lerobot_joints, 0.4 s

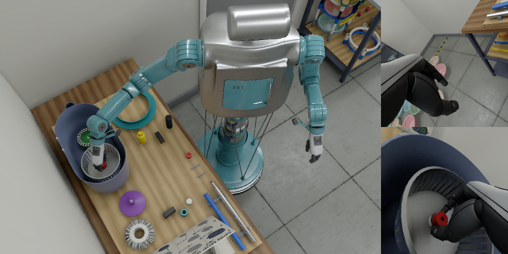R joints -13 40 39 74 59 -56 -33, 300 -650 123, -1 -1 -100, 97 -22 -1, 19, tips 15 23 124, 15 70 125, 6 44 70. L joints -19 14 3 138 6 -81 15, 319 280 188, 0 0 -100, -99 -13 0, 22, tips 15 -21 124, 15 -72 125, 6 -43 74. Torso joints 466. Base. Camera 979 -244 1775, -46 0 -89, 3 100 -2
{"right_j1.pos": -13.5, "right_j2.pos": 39.9, "right_j3.pos": 38.9, "right_j4.pos": 74.2, "right_j5.pos": 58.5, "right_j6.pos": -56.2, "right_j7.pos": -32.7, "right_grip.pos": 20, "right_thumb_x.pos": 15.0, "right_thumb_y.pos": 23.5, "right_thumb_z.pos": 124.4, "right_index_x.pos": 14.8, "right_index_y.pos": 70.5, "right_index_z.pos": 125.2, "right_middle_x.pos": 6.0, "right_middle_y.pos": 44.1, "right_middle_z.pos": 70.2, "left_j1.pos": -18.8, "left_j2.pos": 14.2, "left_j3.pos": 3.2, "left_j4.pos": 138.2, "left_j5.pos": 5.9, "left_j6.pos": -81.2, "left_j7.pos": 15.5, "left_grip.pos": 23, "left_thumb_x.pos": 14.8, "left_thumb_y.pos": -20.8, "left_thumb_z.pos": 124.2, "left_index_x.pos": 15.1, "left_index_y.pos": -72.4, "left_index_z.pos": 125.0, "left_middle_x.pos": 6.1, "left_middle_y.pos": -43.2, "left_middle_z.pos": 74.2, "t1.pos": 466.5, "forward.pos": 0.0, "left.pos": 0.0, "turn_left.pos": 0.0}

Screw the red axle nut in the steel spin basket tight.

{"right_j1.pos": -5.6, "right_j2.pos": 48.4, "right_j3.pos": 33.7, "right_j4.pos": 55.4, "right_j5.pos": 78.9, "right_j6.pos": -66.8, "right_j7.pos": -70.0, "right_grip.pos": 0, "right_thumb_x.pos": 15.6, "right_thumb_y.pos": 29.8, "right_thumb_z.pos": 123.7, "right_index_x.pos": 15.2, "right_index_y.pos": 65.5, "right_index_z.pos": 125.2, "right_middle_x.pos": 6.6, "right_middle_y.pos": 43.2, "right_middle_z.pos": 74.6, "left_j1.pos": -18.9, "left_j2.pos": 14.2, "left_j3.pos": 3.2, "left_j4.pos": 138.2, "left_j5.pos": 5.8, "left_j6.pos": -81.1, "left_j7.pos": 15.5, "left_grip.pos": 23, "left_thumb_x.pos": 14.6, "left_thumb_y.pos": -20.5, "left_thumb_z.pos": 124.3, "left_index_x.pos": 14.9, "left_index_y.pos": -72.6, "left_index_z.pos": 125.0, "left_middle_x.pos": 6.1, "left_middle_y.pos": -42.9, "left_middle_z.pos": 74.1, "t1.pos": 466.5, "forward.pos": 0.0, "left.pos": 0.0, "turn_left.pos": 0.0}
